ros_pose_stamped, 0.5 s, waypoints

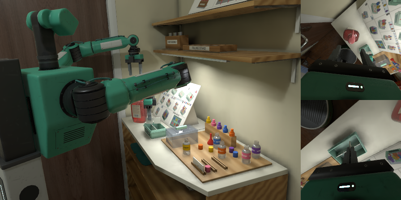R 608 53 892, 0 0 -100, 76 66 0, 2. L 699 253 1128, 1 -1 -100, 33 -94 1, 64. Base. Camera -316 -936 1347, 67 70 -25, 71 -70 -6
right_pose: {position: {x: 0.6081, y: 0.0528, z: 0.8922}, orientation: {x: -0.415, y: -0.910, z: 0.003, w: 0.000}}
right_gripper: {position: 0.0017}
left_pose: {position: {x: 0.6986, y: 0.2532, z: 1.1283}, orientation: {x: 0.986, y: 0.169, z: 0.002, w: 0.004}}
left_gripper: {position: 0.0639}
base: {forward: 0.0000, left: 0.0000, turn_left: 0.000}

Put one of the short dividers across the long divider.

right_pose: {position: {x: 0.6081, y: 0.0528, z: 0.8822}, orientation: {x: -0.395, y: -0.919, z: 0.005, w: -0.004}}
right_gripper: {position: 0.0000}
left_pose: {position: {x: 0.6989, y: 0.2522, z: 1.1286}, orientation: {x: 0.986, y: 0.169, z: 0.000, w: 0.002}}
base: {forward: 0.0000, left: 0.0000, turn_left: 0.001}
